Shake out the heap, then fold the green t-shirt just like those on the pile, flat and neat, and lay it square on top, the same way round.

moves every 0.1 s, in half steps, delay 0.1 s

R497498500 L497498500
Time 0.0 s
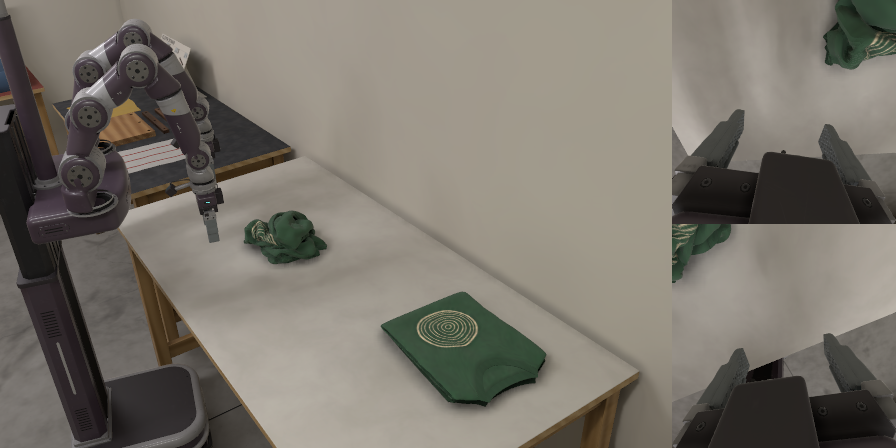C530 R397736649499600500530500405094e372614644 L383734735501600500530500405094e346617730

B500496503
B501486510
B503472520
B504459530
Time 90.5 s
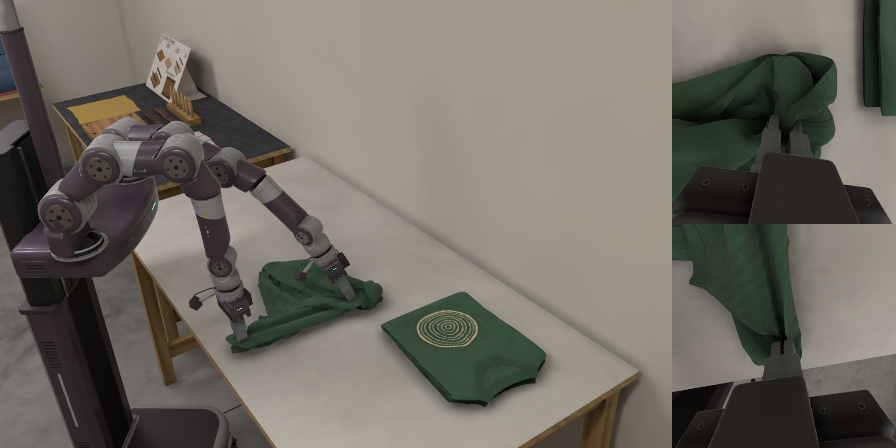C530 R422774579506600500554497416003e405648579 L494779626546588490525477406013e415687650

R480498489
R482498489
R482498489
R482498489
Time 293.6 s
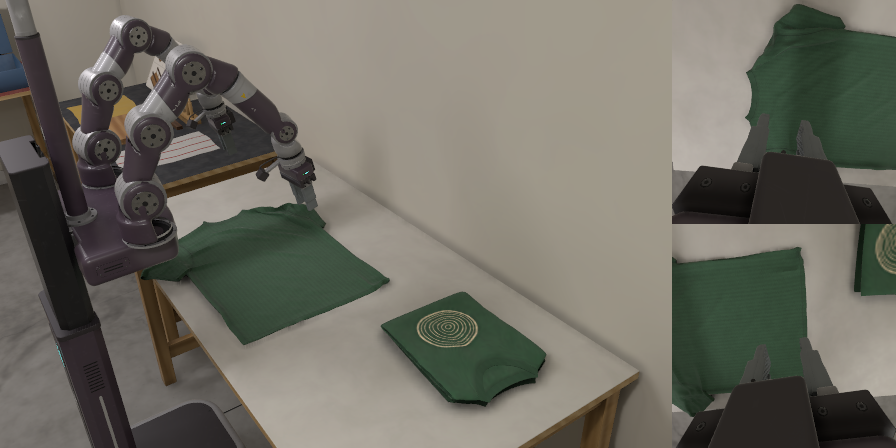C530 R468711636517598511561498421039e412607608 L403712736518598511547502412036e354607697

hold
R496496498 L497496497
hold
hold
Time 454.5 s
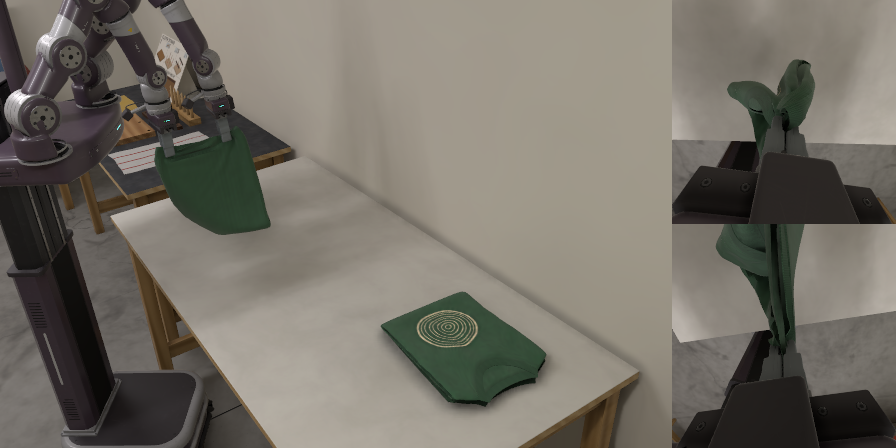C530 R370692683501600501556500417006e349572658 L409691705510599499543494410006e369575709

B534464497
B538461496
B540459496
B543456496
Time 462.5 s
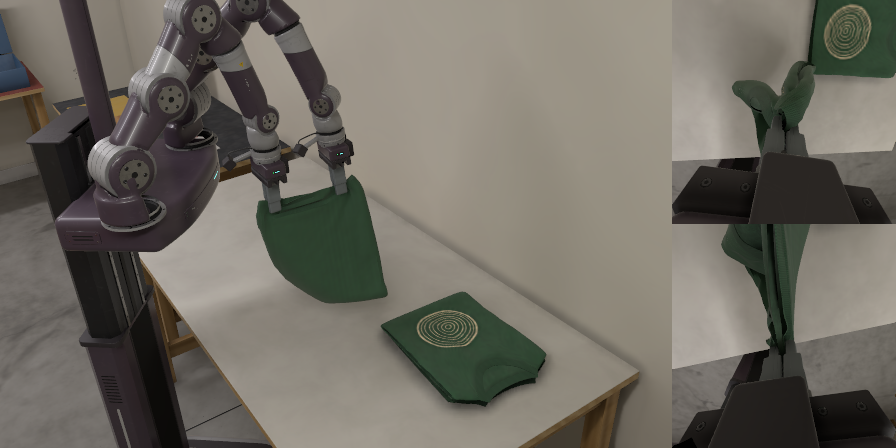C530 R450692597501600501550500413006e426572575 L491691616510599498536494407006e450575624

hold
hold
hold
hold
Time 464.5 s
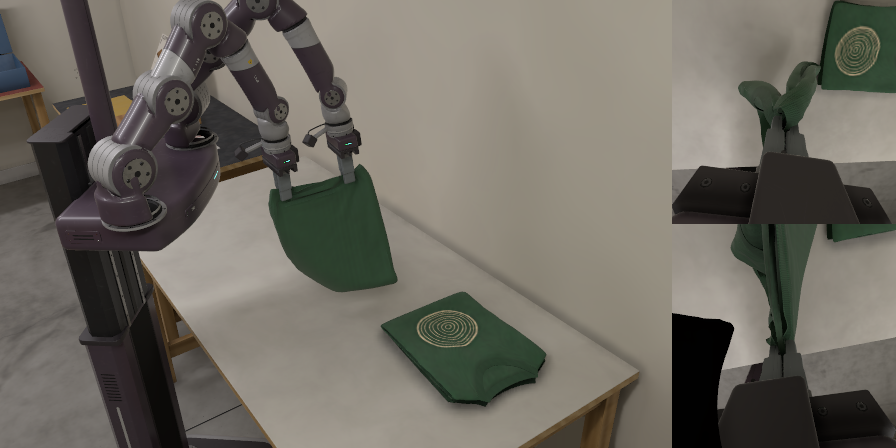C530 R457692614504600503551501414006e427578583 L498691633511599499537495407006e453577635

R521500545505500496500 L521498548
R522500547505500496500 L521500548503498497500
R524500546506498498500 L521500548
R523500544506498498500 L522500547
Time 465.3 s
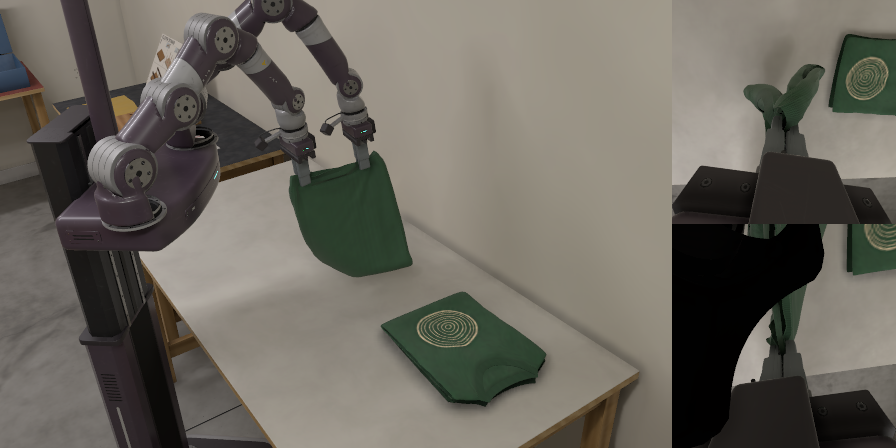C530 R469694636508599509553504415006e431589592 L509693656513599502538497408006e458582647

R527504543505500496500 L525502544
R527504543506500495500 L525502544502498496500
R528502542506498495500 L525504544
R527502540506498495500 L527504543503498497500
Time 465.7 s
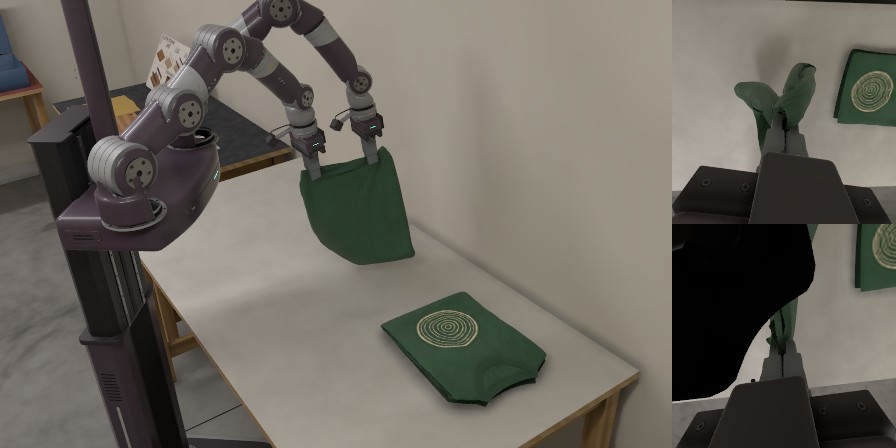C530 R475695644511599512554505416006e433596596 L514694665514599503539497408006e460587652

R529506539508498493500 L528506542
R530508537508498493500 L528508542503498497500
R532512536509496492500 L527514540503498495500
R528520532511496491500 L526520533
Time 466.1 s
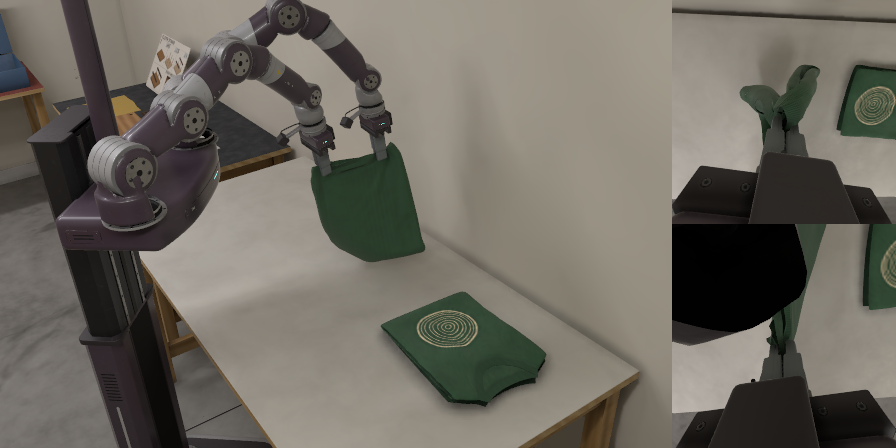C530 R483697654515597517556506417006e435604599 L522696676515599505541498409006e464593657

R522530513509498492500 L520530511502498496500
R518540490505498493500 L515538492502498496500
R515542474 L514542477502500496500
R515540466 L515540468502500496500
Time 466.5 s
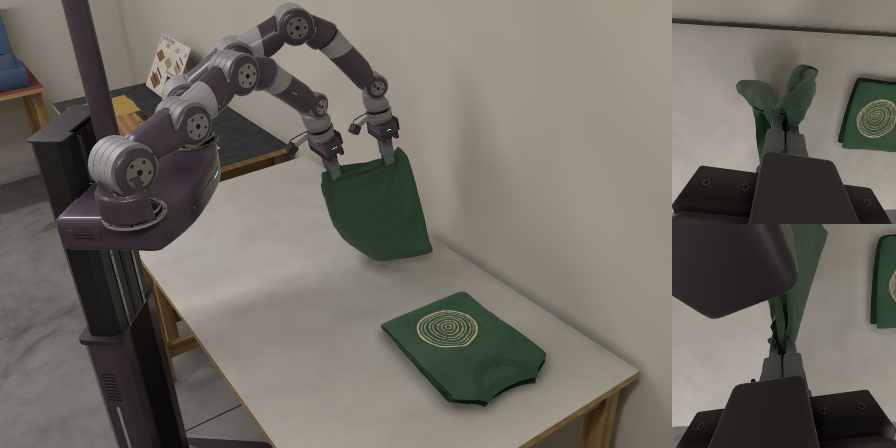C530 R488706655519596521558507419006e438610599 L526705676517598505541498409006e468601658

R518538466499502498500 L516536467
R518538466 L516536467499500496500
R518538466499500498500 L518536466
R518536466499500498500 L519534467
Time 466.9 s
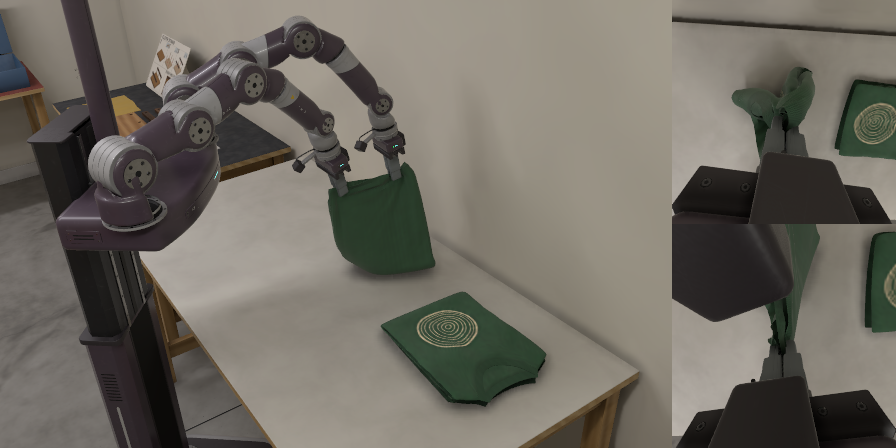C530 R491713648519596520557506418006e442615597 L530713670519598505541497409006e472608654

R519536464497500497500 L519534464
R520534462 L518534463497500497500
R518532463499500498500 L518532463
R517530464 L518530466
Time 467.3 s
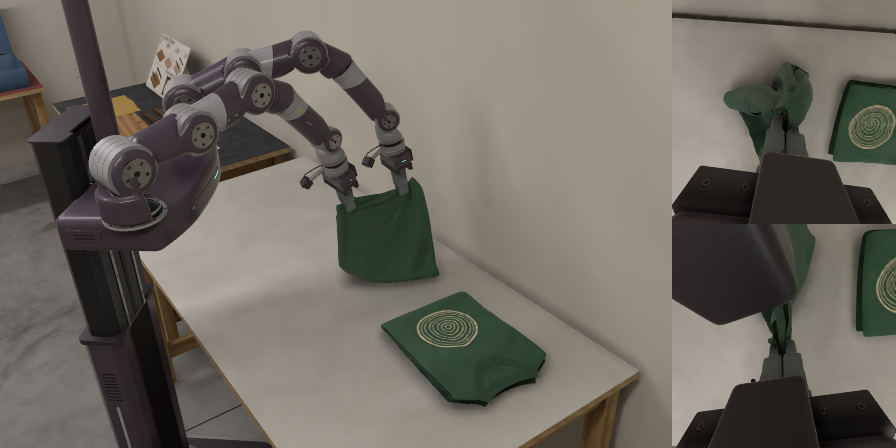C530 R497723640520596519557504418006e446620595 L536722661520598504542495409006e475617650

R510518478 L510516478500502497500
R501504492499500498500
L497496500
hold
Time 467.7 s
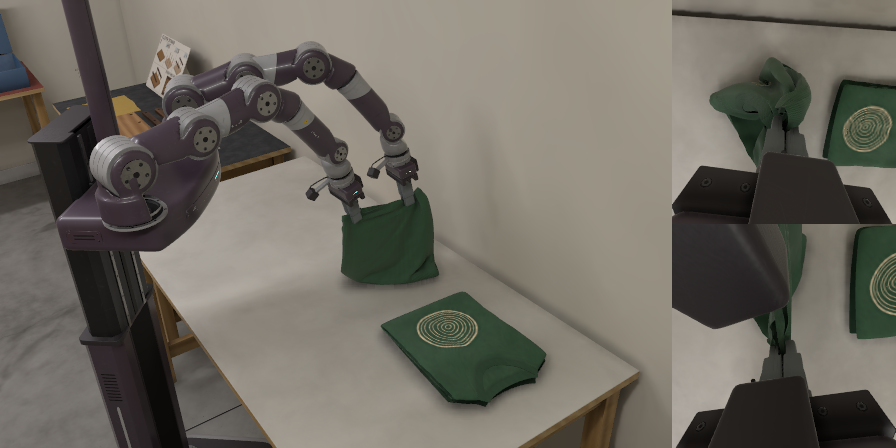C530 R498725637521596518557503418006e447621594 L537724659520598504541495409006e476619649

hold
hold
R502498496 L500496497
R502496496
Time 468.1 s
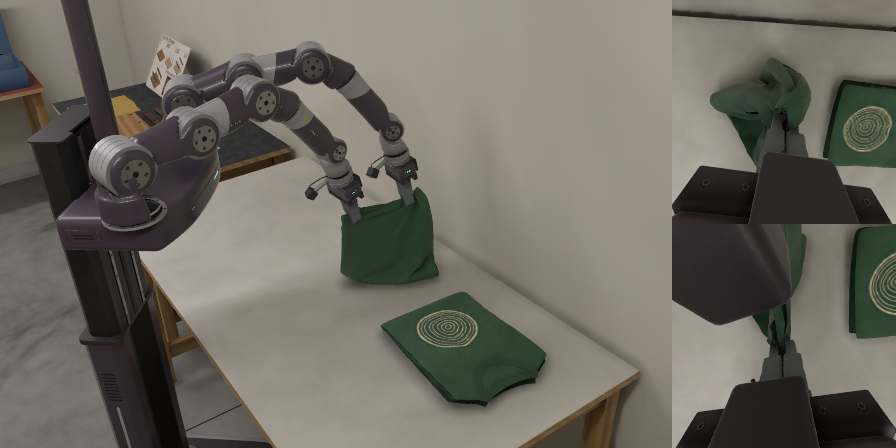C530 R499725637521596518557503418006e448622594 L537724659521598503541495409006e476620649

hold
hold
hold
hold
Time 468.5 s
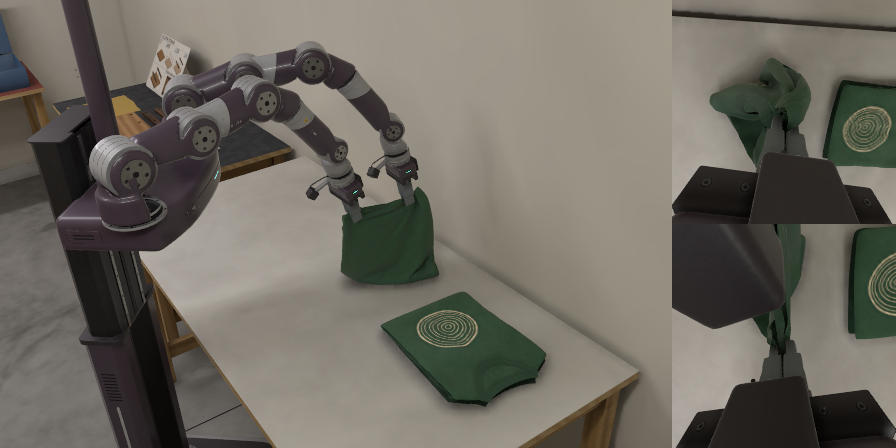C530 R499725637521596518557503418006e448621594 L538724659521598503541495409006e476619649

R497498497
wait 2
B503496500
B509489500
B516479500
B522470500
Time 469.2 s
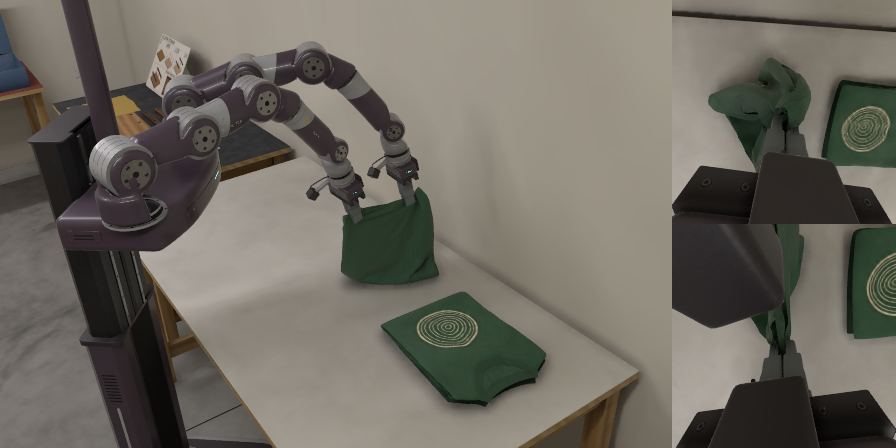C530 R500725635521596517557502418006e451621589 L539724657521598503541494409006e479620643

B528462500
B534456500
B537452500
B538449500
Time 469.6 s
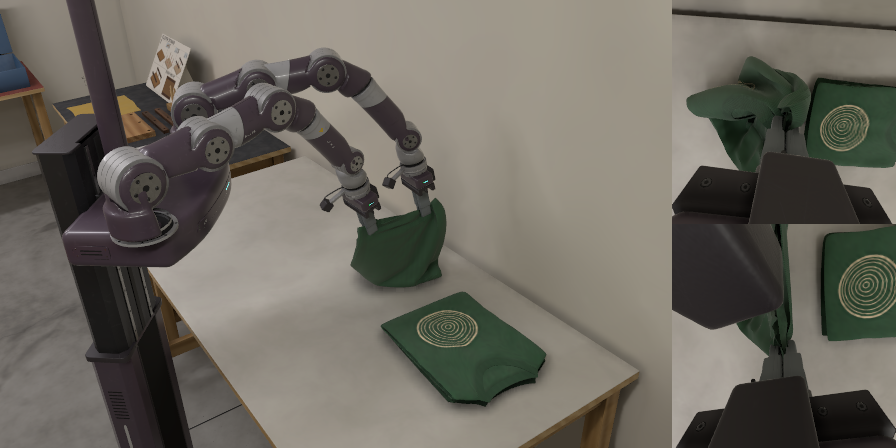C530 R512725615521596518557503418006e463621568 L551724636521598504541495409006e491620623

B539449499
B538450499
B536452500
B532457500
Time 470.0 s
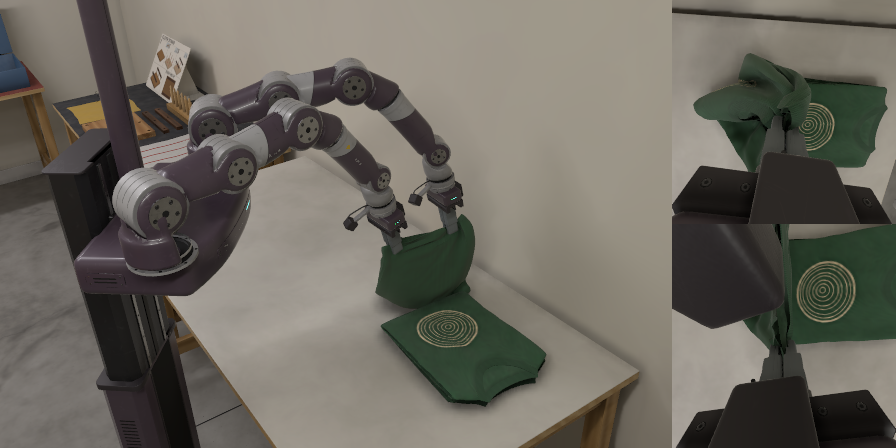C530 R526725591521596518557503418006e476621545 L565724612520598504541495409006e505619600

B528464500
L496496501 B522471500
B516480500
B508489500
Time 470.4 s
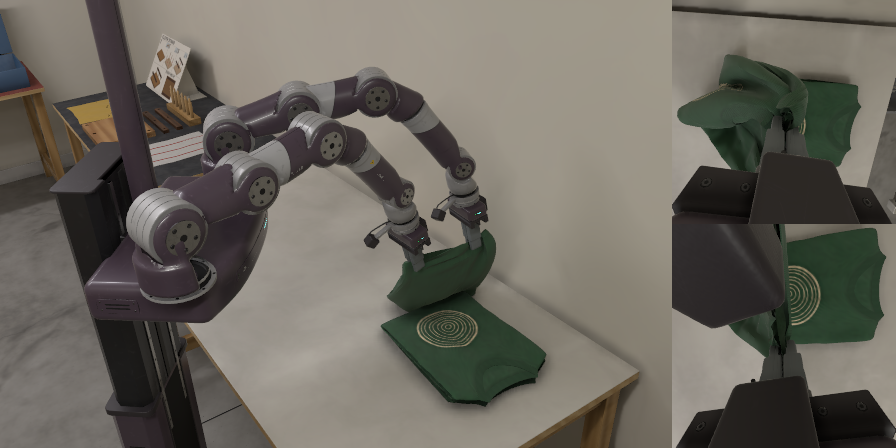C530 R536725574521596518557503418006e484621531 L574724596520598504541495409006e513619586

hold
hold
hold
hold
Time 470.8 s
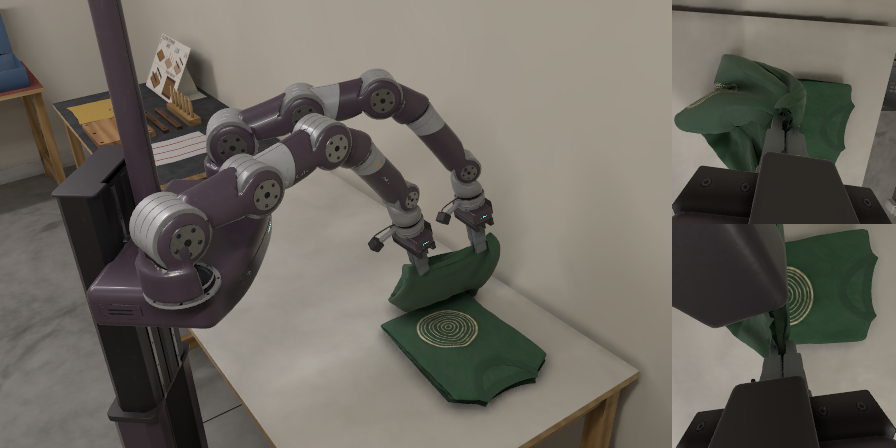C530 R536725574521596518557503418006e485621530 L575724595521598503541495409006e513619585

hold
hold
hold
hold
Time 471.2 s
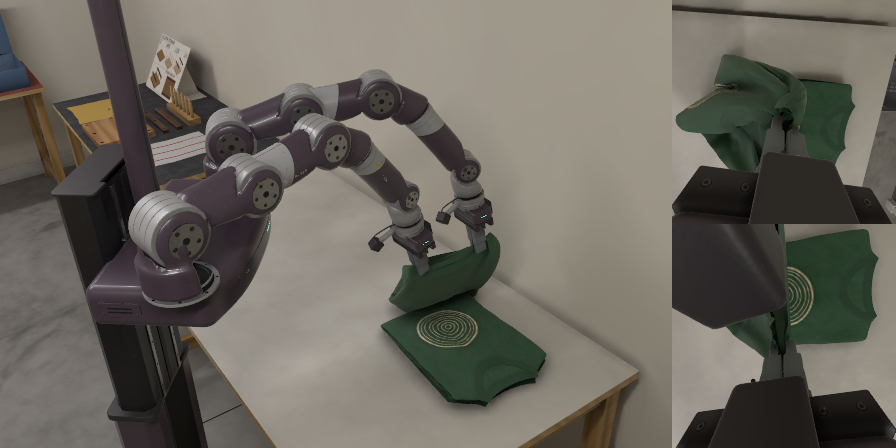C530 R537725573521596518557503418006e485621530 L575724594520598504541495409006e513620585

hold
hold
hold
R499498496
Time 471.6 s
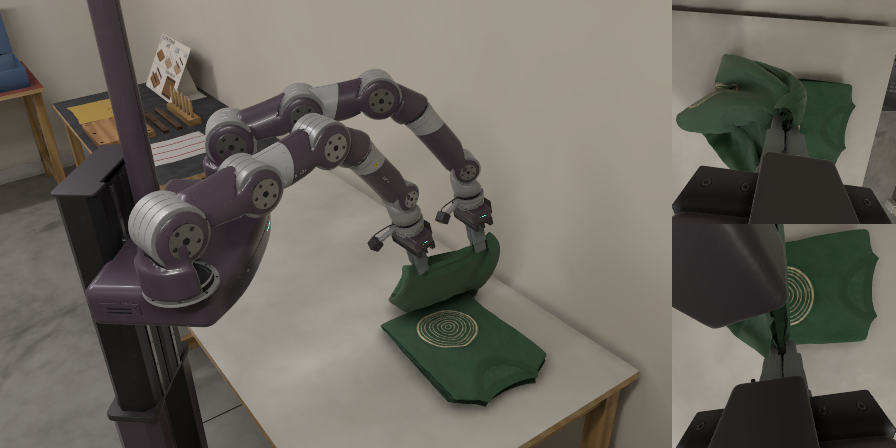C530 R536725573521596518557503418006e485621530 L575724595521598503541495409006e513620585

hold
hold
hold
hold
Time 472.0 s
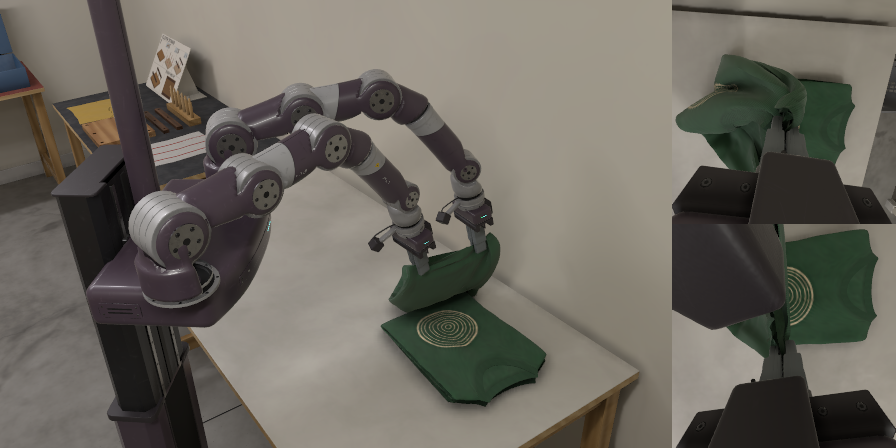C530 R536725573521596518557503418006e485622530 L575724595521598503541495409006e513620585

L497496497
R497496497e502504499 Le500504500
Re499504498 Le497506500
Re499506498 Le497508500
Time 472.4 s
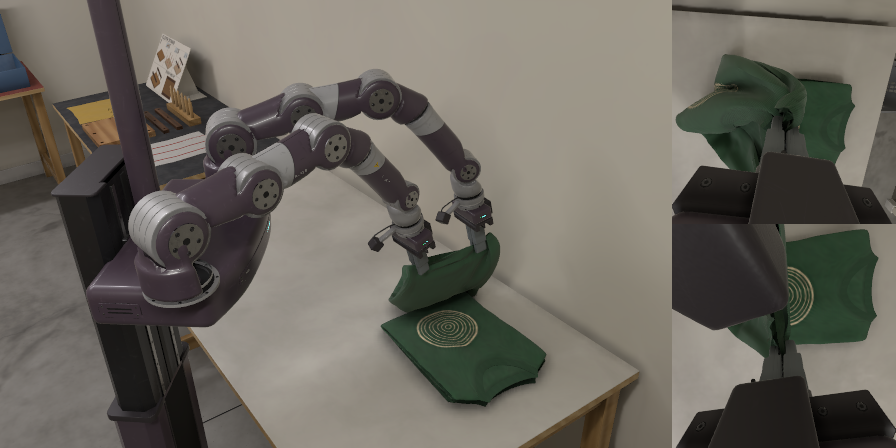C530 R536725573521596518557503418006e485622530 L575724595521598503541495409006e513620585

Re497508497 Le497508500
Re496508495 Le496508501
Re496510495 L496496498e494512500
Re496510495 L499494498e494512500
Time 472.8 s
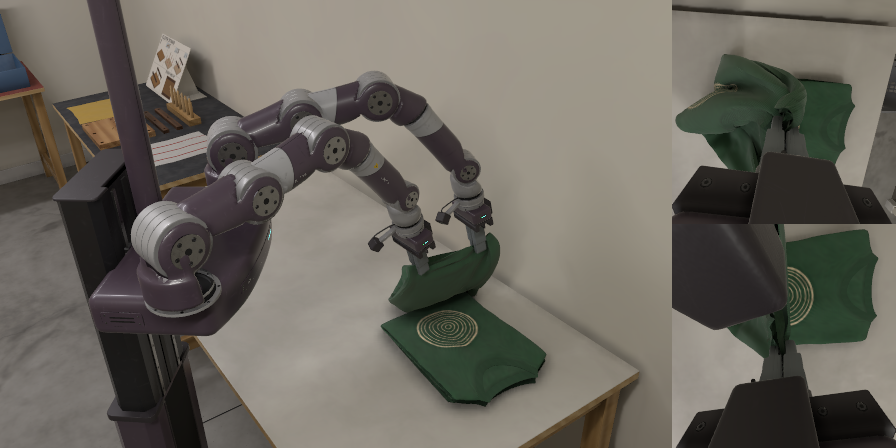C530 R536725573521596518557503418006e484623529 L575724595521598503541495409006e512621584

Re496512495 Le494514500
Re495512494 Le494514500
R497496497e495514494 Le494514500
Re495514494 Le492516499
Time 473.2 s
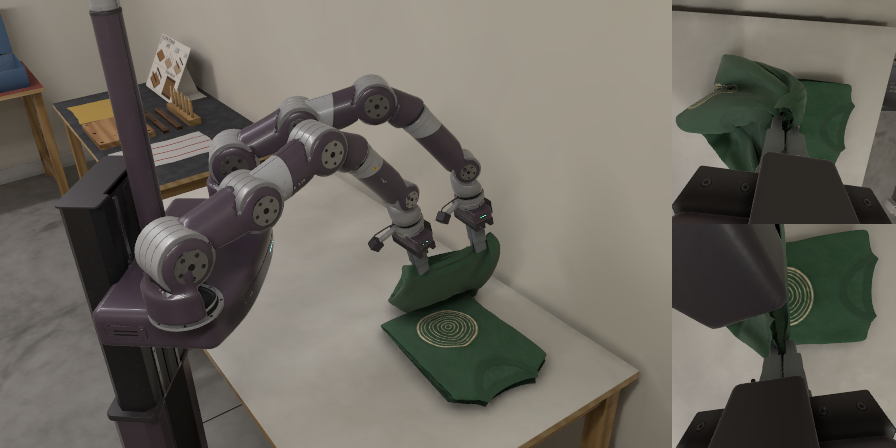C530 R536725573521596518557503418006e483625528 L575724595521598504541495409006e510623584

Re495516494 Le492516499
Re495516494 Le492518499
Re493518495 Le492518499
R496498498e492520494 Le492518499
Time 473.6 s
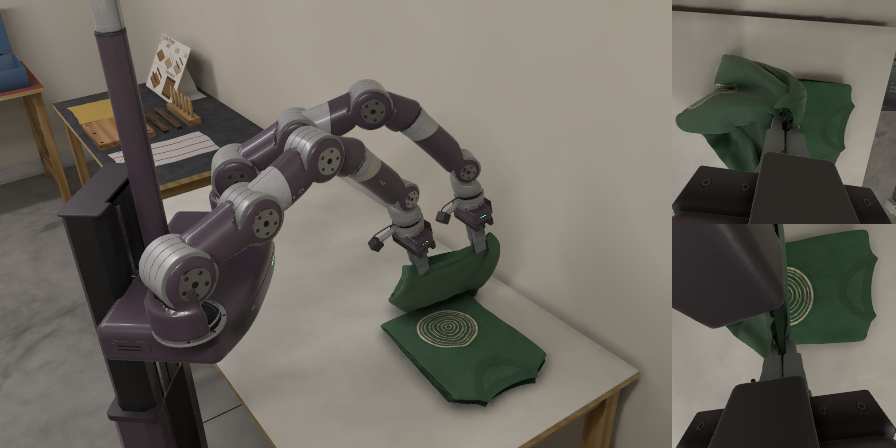C530 R536725573521596518557503418006e481627526 L575724595521598503541495409006e508626584

Re492520494 L499498498e492522499
Re493520492 Le492522499
Re493522492 Le492522499
Re495520494 L497498497e494520500
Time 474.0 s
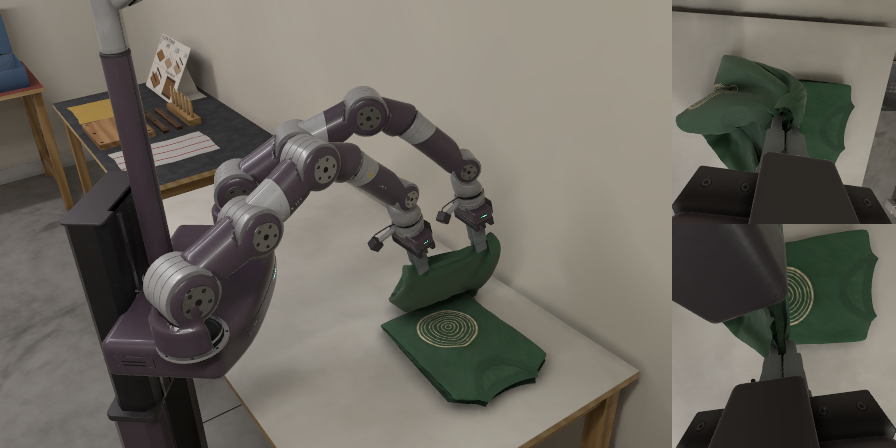C530 R536725573521596518557503418006e479631525 L575724595521598503541495409006e506629583

R497498497e497516497 Le496516498
Re499512498 Le497514500
R497500497 L499500498
L499498498
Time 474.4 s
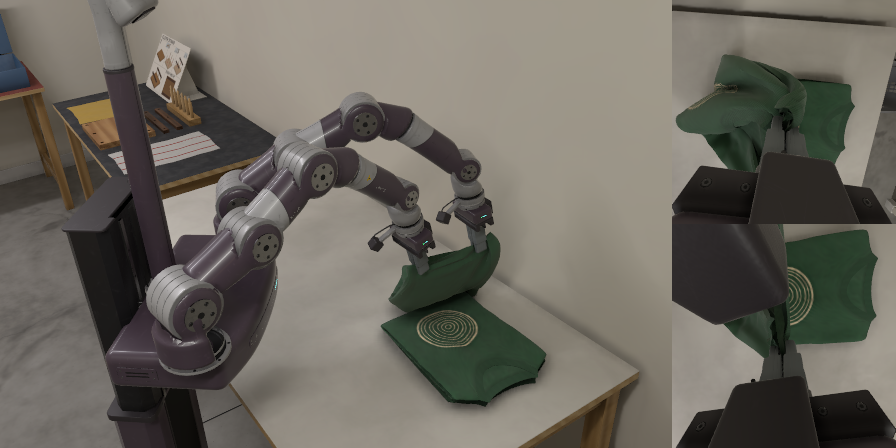C530 R536725573521596518557503418006e478633524 L575724595521598504541495409006e504632583

hold
hold
hold
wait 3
R488502484 L488502484
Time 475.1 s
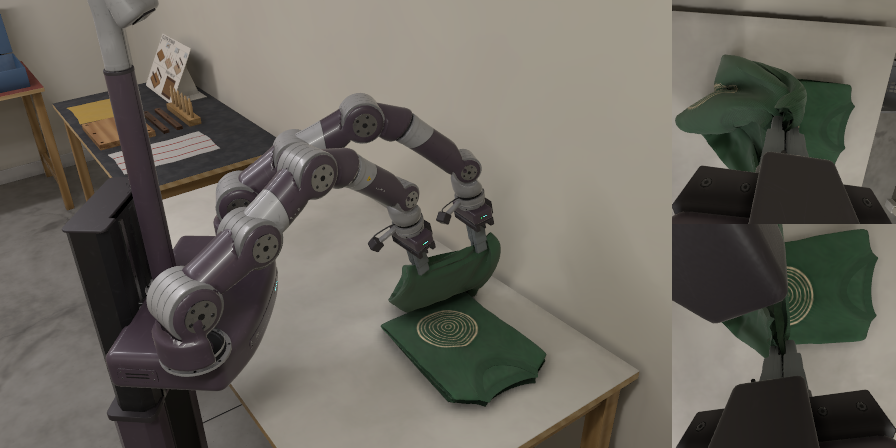C530 R536725573521596518557503418006e478633524 L575724595521598503541495409006e504632583

R480508467498500501500 L479506470499500498500
R477510462 L478508463
R478512463498500501500 L480510462499500496500
R483514462496500501500 L483514462
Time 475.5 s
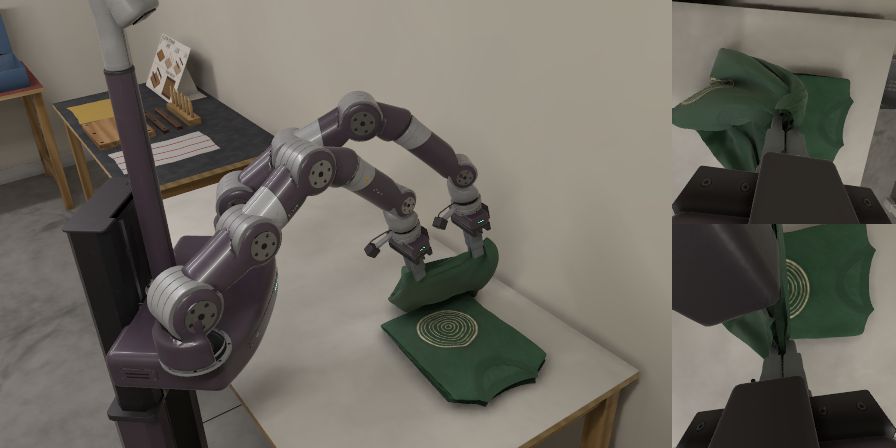C530 R533727567520596517557503418006e478629521 L572726589521598503541494409006e503629580

R486516462 L487516464
R491518463497502503500 L490518464499500498500
R494520463497502503500 L494520463497500497500
R498522464497500503500 L501522465497500497500
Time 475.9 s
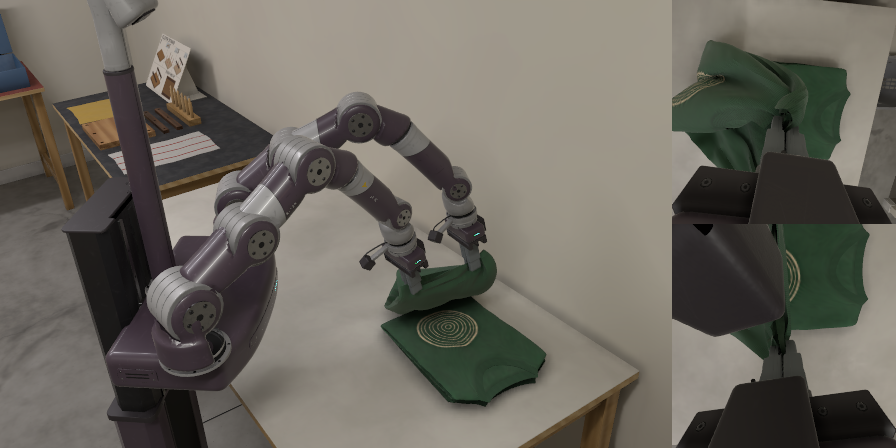C530 R531731559519597515557501418006e479628519 L569730581523597502541492409006e504629576

R505524466496500501500 L506524468497502497500
R511526470 L512524471
R516526473 L515524474499500496500
R519526476499500498500 L519526476
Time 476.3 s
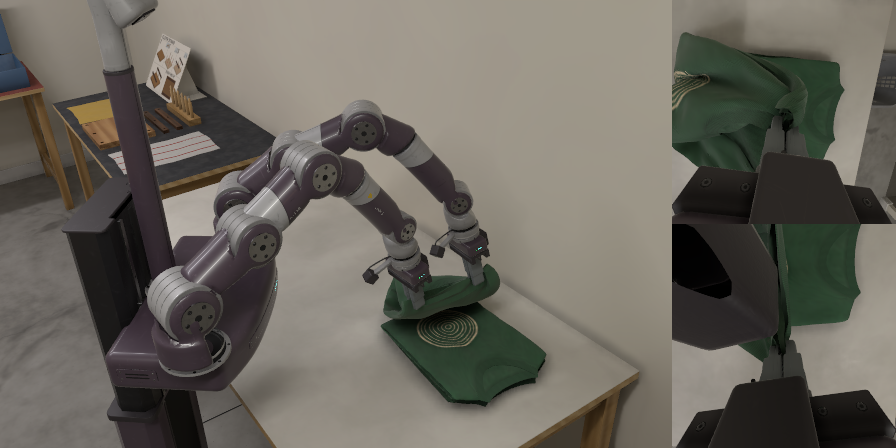C530 R533737553518597513557500418006e482631517 L572736575524597500540490409006e506634573

R520526477 L520526477499500496500
R520526477499500498500 L520526480
R518526479 L520526480
R521526482499500498500 L521526479497500497500
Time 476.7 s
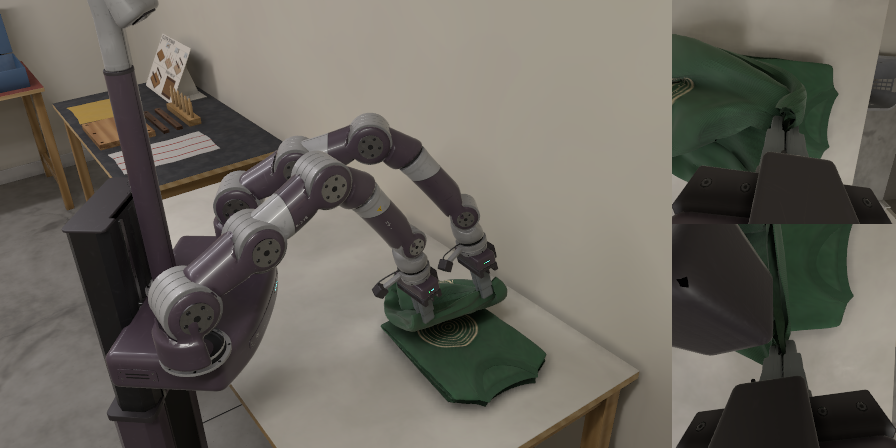C530 R538744548519597512557499418006e486636516 L577743570526597500540489409006e510642571

R521528479 L523526480
R520526480499500498500 L521526482499502496500
R521526482 L521526482
R521528482499500498500 L521526482499500496500
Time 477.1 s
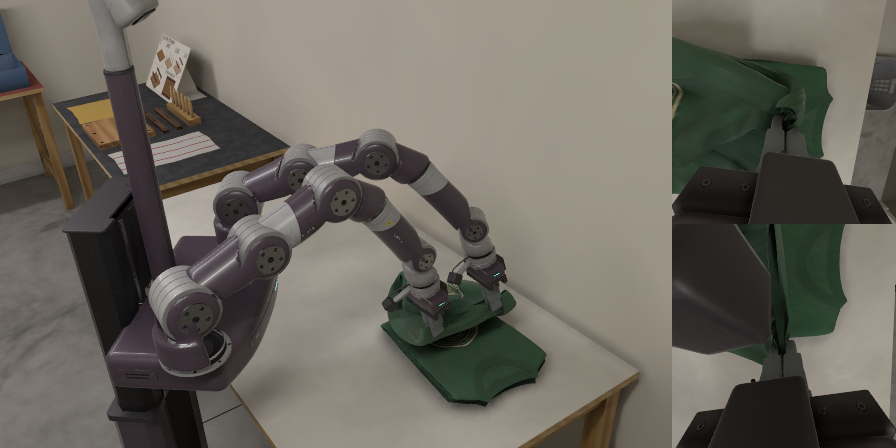C530 R543750544519598511557498418006e490643515 L582749566528596499540487409006e513650569

R518528481 L521528482499500496500
R518528481499500498500 L520528483499500496500
R520530483 L520528483499500496500
R520530483499502498500 L520528483499500496500
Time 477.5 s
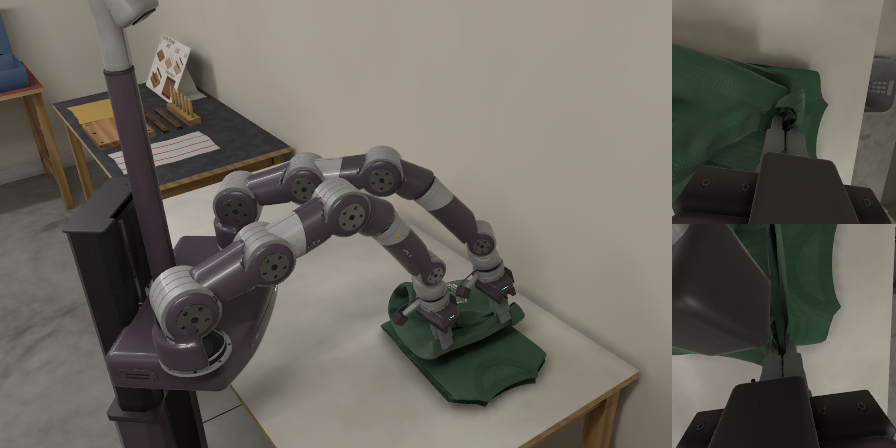C530 R548756541520598510557497418006e494650513 L586756563529596498540486409006e515659567

R518530481 L520530483499500496500
R518530481499500498500 L518530484499500496500
R518530484 L518530484499502496500
R518530487 L518530484499502496500
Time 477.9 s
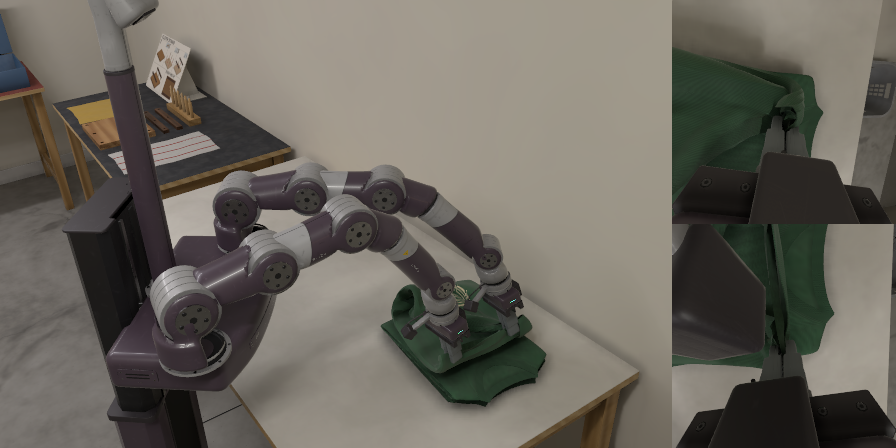C530 R552764537520598509557496418006e497658512 L591763559531595497540485409006e516671565

R517530486 L518532484499500496500
R518530484499500498500 L519532486499500496500
R517530486 L518530487499500496500
R509518492 L509516492499500496500
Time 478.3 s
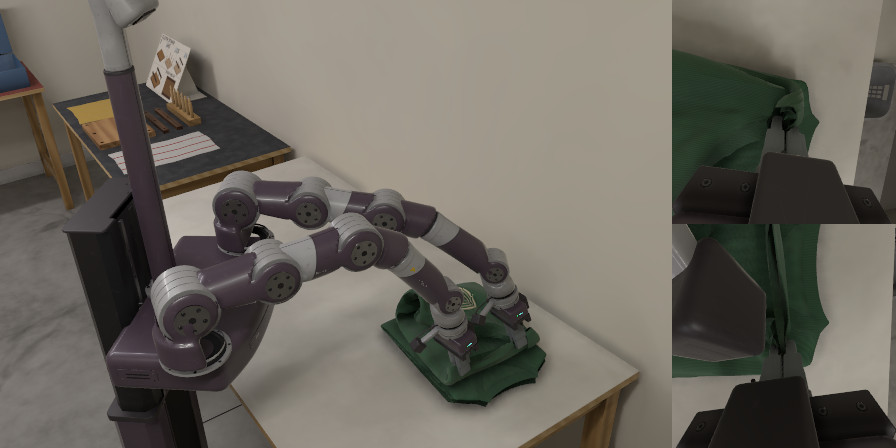C530 R557772534520598509557496418006e499667510 L596771556533594497539483409006e514688564

Le500518500
L496498498
hold
hold
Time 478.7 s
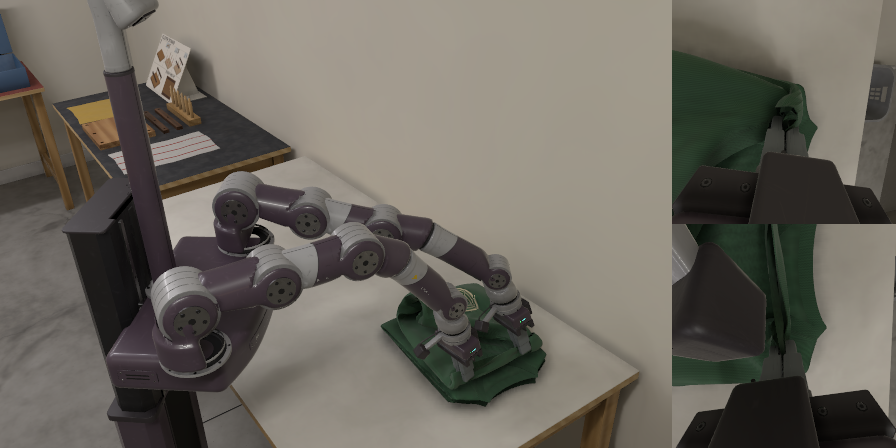C530 R558772534520598509556495418006e499668510 L597772556534594496539483410006e514689564

hold
hold
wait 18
R499498496500500500505 L497498497500500500505
R499498496500500500516 L499498496500500500515
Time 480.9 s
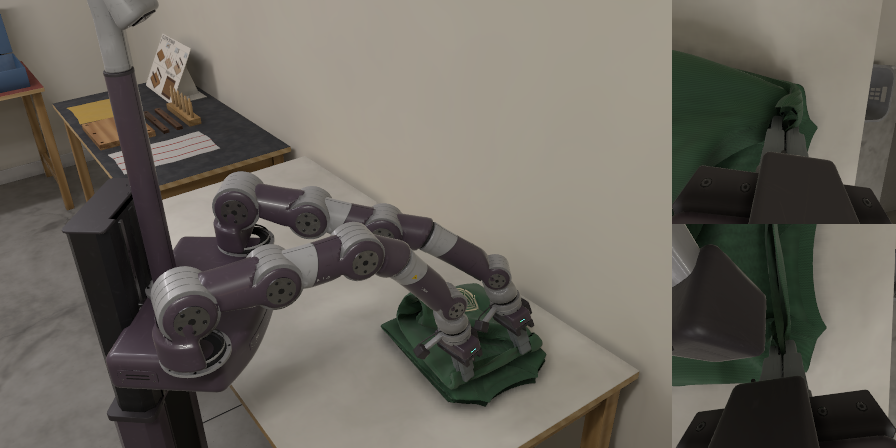C530 R558773534520598509556495418009e499668509 L597772556534594497539483410006e514690564

R499498496
R500496494 L498496494500500497516
R505494488 L502494487499500493500
R510492481 L507492481498502486512
